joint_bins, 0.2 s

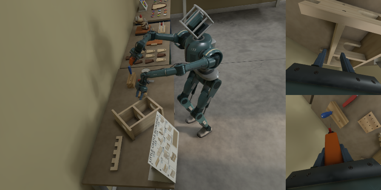R joints 105 33 -86 84 65 -103 13, 595 -241 363, 44 -38 -81, -38 74 -55, 42. L joints 99 2 -118 48 88 -60 -117, 695 67 186, 49 10 -86, -21 98 0, 45. Torso joints 413. Base. Camera 987 1311 1386, -19 -71 -68, -90 41 -17

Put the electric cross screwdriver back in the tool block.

123 132 132 120 126 132 146 75 128 128 128 128 128 128 128 104 128 128 128 128
